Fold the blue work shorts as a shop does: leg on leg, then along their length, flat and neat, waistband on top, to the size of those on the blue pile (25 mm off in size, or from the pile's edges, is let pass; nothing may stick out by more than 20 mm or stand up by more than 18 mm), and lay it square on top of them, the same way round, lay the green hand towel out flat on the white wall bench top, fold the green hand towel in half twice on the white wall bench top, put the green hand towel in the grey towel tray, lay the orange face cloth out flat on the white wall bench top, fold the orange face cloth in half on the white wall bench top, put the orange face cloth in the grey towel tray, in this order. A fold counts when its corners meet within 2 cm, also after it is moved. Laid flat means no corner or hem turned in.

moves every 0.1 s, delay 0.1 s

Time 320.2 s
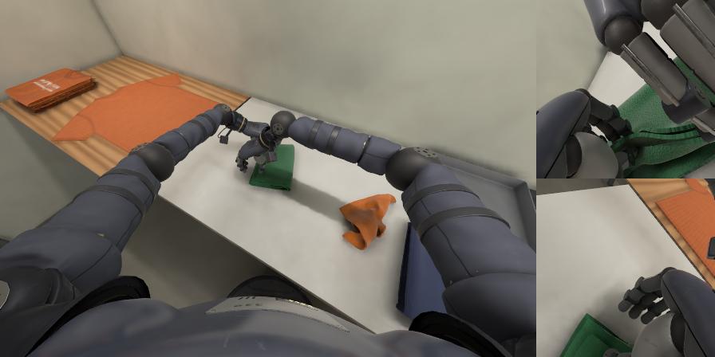C554 R485627351503600499401504516044t515518624i521576625m504576626r487577622l472578610e575573308 L499632384535594505407534515001t517455621i522439625m505439625r487443622l472441609e432579318 E506554

Lm500509496r500501500
Ll500501500
L500499500500500502500t501484492i499514495m500507497r500499500l500499500
L500499500501500504500t499501500i499505498m500502499r500496500l500496500
L499499500501500507500t498513503i499499500m500499500r500494500l500494500
L499498500502500510500t498517504i500497501m500497501r500493500l500493500
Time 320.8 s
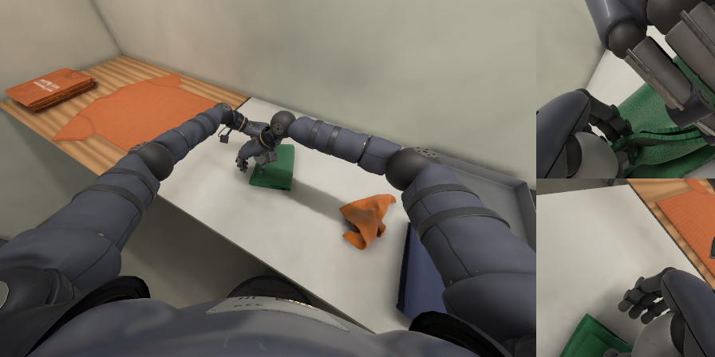C554 R485627351503600499401504516044t515518624i521576625m504576626r487577622l472578610e575573308 L499632384531595506406530516003t516456621i521438625m504439625r487441622l472439609e431578318 E506554

L499497501502500512500t499518503i500495501m499495501r500494500l500494500
L500498500502500512500t500510501e501485505
L500498500502500510500i500496500m500496500r500496500l500496500
L499498500501500509500
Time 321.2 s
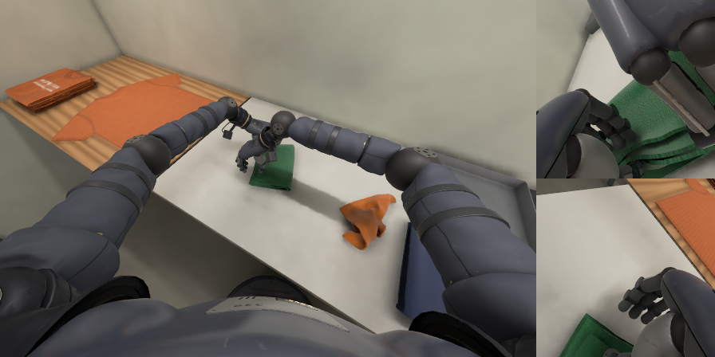C554 R485627351503600499401504516044t515518624i521576625m504576626r487577622l472578610e575573308 L498632384514599509402513516025t515474624i521434626m504434626r487434622l472432609e431572320 E506554

L499499500501500508500t500501500i500497500m500497500r500497500l500496500
L499498500501500507500m500498500r500498500
L499499500501500505500
L501499500501500503500t500501500
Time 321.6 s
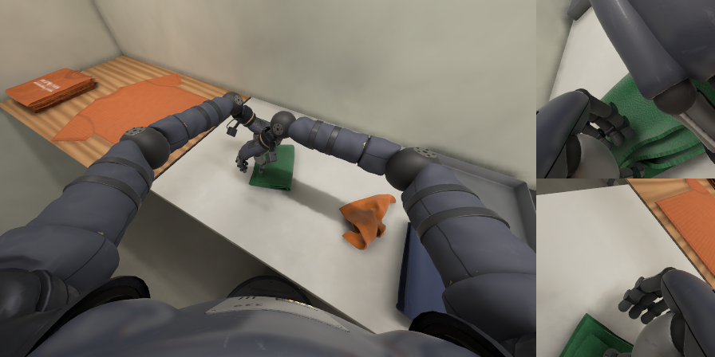C554 R485627351503600499401504516044t515518624i521576625m504576626r487577622l472578610e575573308 L497631384503599510401502516029t515475624i521431626m504431626r487431622l472428609e432570321 E506554

hold
hold
hold
L498500500t500503500i500497500m500497500r500497500l500498500
